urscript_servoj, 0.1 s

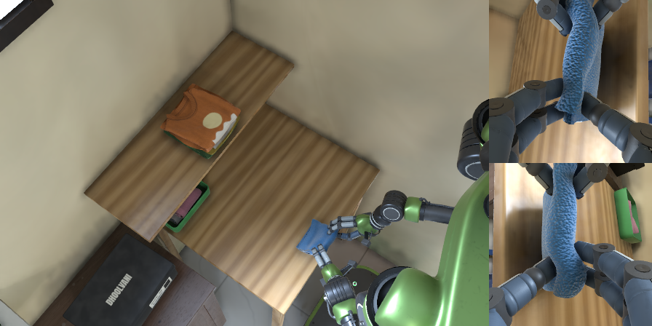R joints -16 -39 114 23 -58 -18, 308 -71 878, 72 53 -45, 53 0 85, 9, tips 0 -16 145, 12 10 148, -12 10 147. L joints -39 -35 113 13 -53 9, 309 15 879, 72 -53 -45, -53 0 -85, 6, tips 0 12 146, 12 -11 147, -12 -10 148. Torso joints 738. Base. Camera 191 496 2493, 28 -34 -90, -81 -58 -4
servoj([-0.2857, -0.6878, 1.9892, 0.4067, -1.0038, -0.3146]) # right
rq_move(236) # right
set_thumb([0.000, -0.016, 0.145]) # right
set_index([0.012, 0.010, 0.148]) # right
set_middle([-0.012, 0.010, 0.147]) # right
servoj([-0.6893, -0.6187, 1.9655, 0.2289, -0.9238, 0.1586]) # left
rq_move(244) # left
set_thumb([0.000, 0.012, 0.146]) # left
set_index([0.012, -0.011, 0.147]) # left
set_middle([-0.012, -0.010, 0.148]) # left
set_torso([0.738])
set_base([0.000, 0.000, 0.0000])

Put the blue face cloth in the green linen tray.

servoj([-0.2648, -0.6763, 2.0308, 0.3972, -1.0356, -0.3220]) # right
rq_move(255) # right
set_thumb([0.000, -0.002, 0.140]) # right
set_index([0.012, -0.004, 0.143]) # right
set_middle([-0.012, -0.003, 0.142]) # right
servoj([-0.6385, -0.6127, 2.0073, 0.2314, -0.9592, 0.1099]) # left
rq_move(255) # left
set_thumb([0.000, -0.005, 0.139]) # left
set_index([0.012, 0.002, 0.142]) # left
set_middle([-0.012, 0.003, 0.142]) # left
set_base([0.000, 0.000, 0.0001])
